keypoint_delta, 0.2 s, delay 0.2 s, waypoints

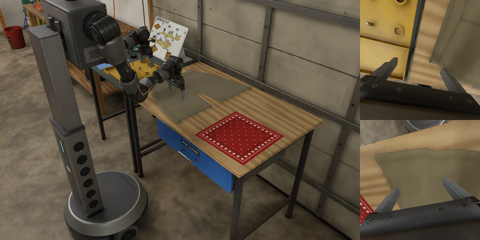R -48 971 1691, 0 100 0, -63 0 78, 110. L -253 919 2045, 0 100 0, 63 0 -78, 110. Base. Camera 1226, -1 56 83, 100 3 0

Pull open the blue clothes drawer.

R500500501500500500500501500 L498500502500500500500500500 B501500483
